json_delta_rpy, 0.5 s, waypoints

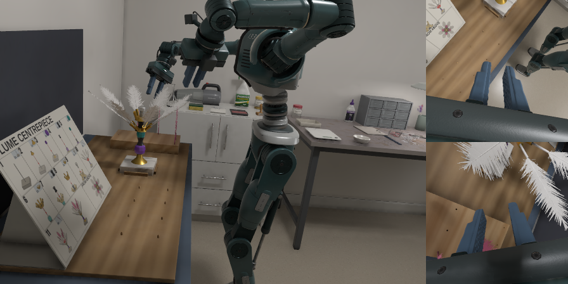R 480 -39 266, 21 50 -84, 68 54 49, 32. L 325 490 408, 24 -51 -83, -90 -44 1, 18. Base. Camera 318 1445 548, -7 -95 -30, -99 4 11

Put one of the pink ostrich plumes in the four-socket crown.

{"right": {"position": {"x": -11.5, "y": -109.1, "z": -1.1}, "rotation": {"roll": -21.2, "pitch": 13.7, "yaw": -31.1}}, "left": {"position": {"x": 0.0, "y": 0.4, "z": -0.3}}}
